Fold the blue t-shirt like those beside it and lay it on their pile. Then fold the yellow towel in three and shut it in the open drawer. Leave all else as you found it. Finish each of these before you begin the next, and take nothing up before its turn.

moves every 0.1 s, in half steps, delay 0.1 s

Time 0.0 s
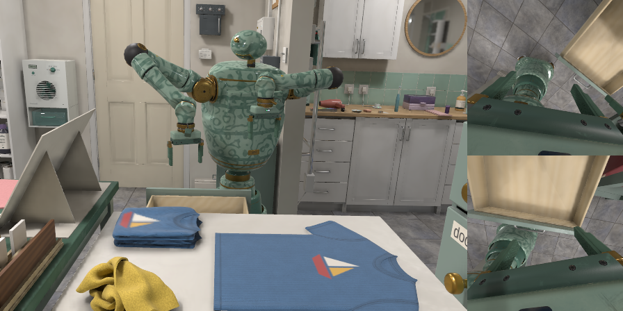C515 R458616632499600500409500458110e408513654 L536591651500600499410500457110e605530671

hold
L502492498498502500500
L506480497498504500500
R500498502 L511462493496506500500
R500498502 L515446488492508499500
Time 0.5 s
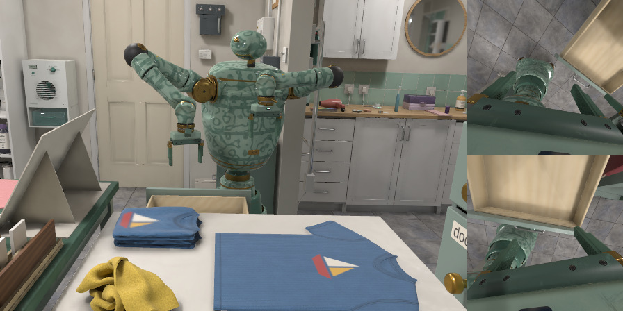C515 R458616632499600501409500458110e408513654 L537588650500600498409500459110e605529672

L522430484490512497500
L524420480488514497500
L526414479488514497500e518462524
L526412479488514499500
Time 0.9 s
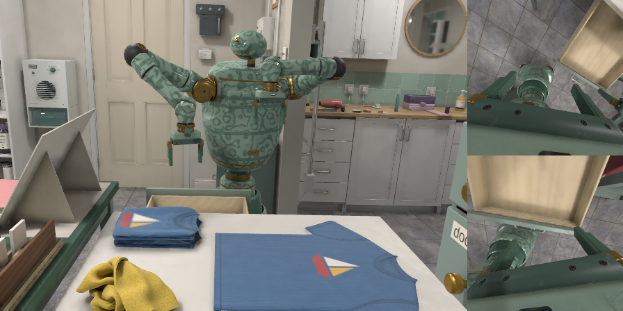C515 R458616632499600501409500458110e408513654 L541573646501600490406498467110e608520676

L526412479488514499500
L524414480488514497500
L524414478488514497500
L526412479488514497500e506472521
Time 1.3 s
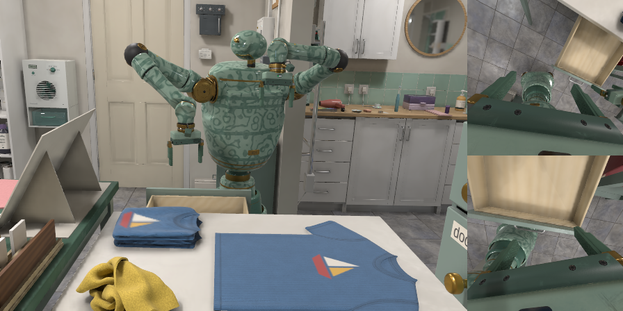C515 R458616632499600501409500458110e408513654 L547555642501598482403497478110e611513681

L526412479486514497500
L526414479486514497500
L524412478488514499500
L524412478488516499500
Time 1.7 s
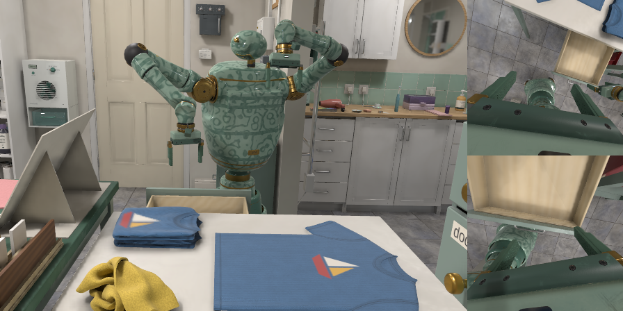C515 R458616632499600501409500458110e408513654 L552536638501596473401498488110e612506686

L526412481486516497500
L526412481486514497500e491480511
L522418480488512497500
L520428482490512499500
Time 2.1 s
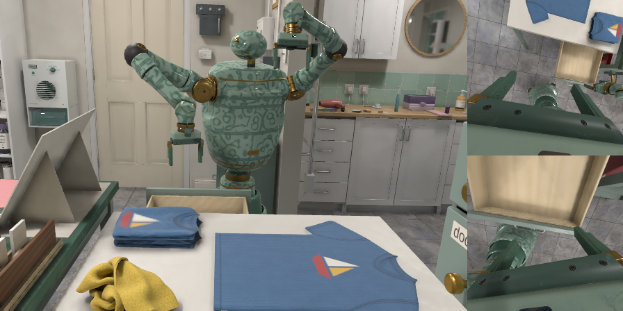C515 R458616632499600501409500458110e408513654 L558518633499594465400498500110e611501689

L516442486490510499500
L513458491492506499500
L507476495
L502488498498502498500
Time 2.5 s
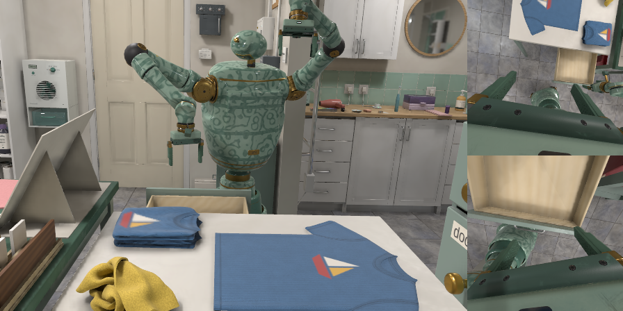C515 R458616632499600501409500458110e408513654 L561506631497591460400499506110e608498691

hold
hold
hold
B501501499
B503502498
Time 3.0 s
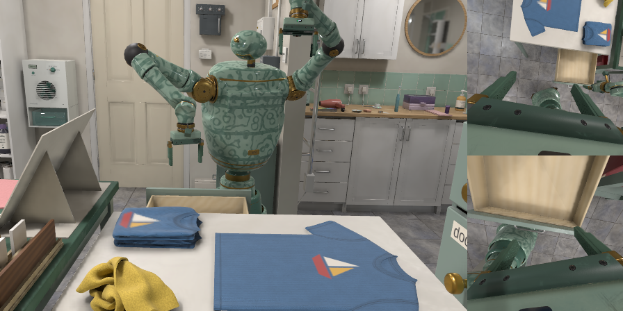C515 R458616632499600501409500458110e408513654 L561506630498591459400500507110e607497691

B506505495
B509507493
B512510490
B515512488
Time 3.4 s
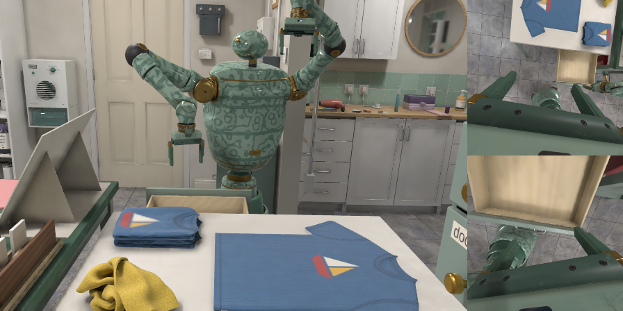C515 R459616632499600501409500459110e410513654 L562506629497591459400500508110e609497688

B517514486
B520516484
B523518482
B525520480
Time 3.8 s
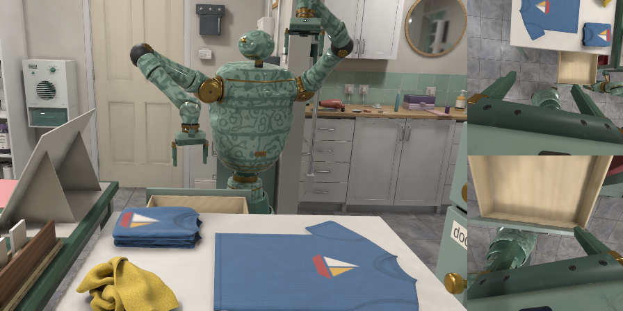C515 R463616630500600501407500463110e415513654 L566506623496591460401500512110e616497681

B527521479
B528522478
B529523477
B530524476
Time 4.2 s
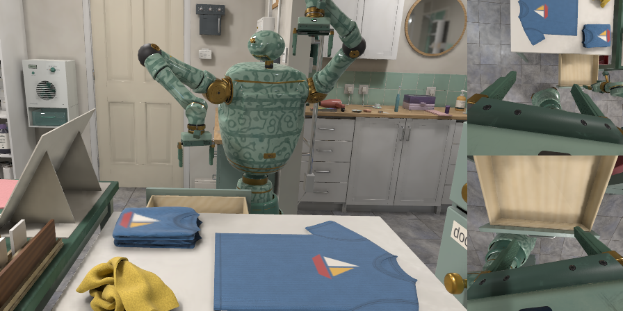C515 R469616627499600501405500469110e422513654 L571506613493591460402500518110e625497668

B531525475
B531525475
B531525475
B530524476
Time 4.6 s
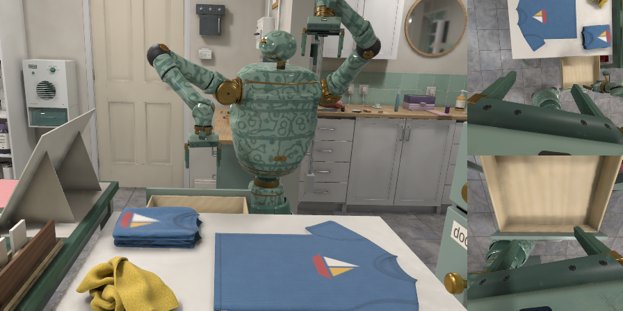C515 R476616623500600501403500476110e431513653 L577506602490591461403500525110e634497653

B530523476
B529523477
B528522478
B526521480
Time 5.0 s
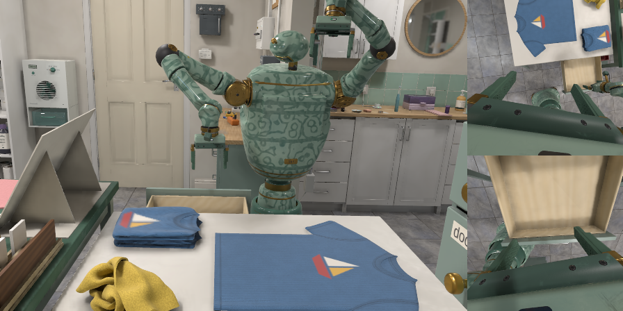C515 R483616618500600501402500482110e440513652 L582506590487591461405500532110e642497637

B524519481
B522517483
B520516484
B516514487
